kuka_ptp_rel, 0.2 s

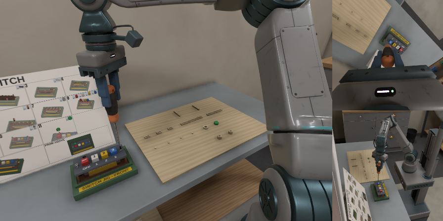R joints 37 37 99 99 -37 87 -155, 435 211 1083, 1 2 -100, -66 75 1, 31. Torso joints 431. Camera 14 280 1270, 77 -41 -49, -49 -87 -4

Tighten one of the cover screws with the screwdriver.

PTP_REL {A1 0.20, A2 -5.30, A3 -4.59, A4 -0.19, A5 4.68, A6 -2.88, A7 18.79}
GRIP(21.7)
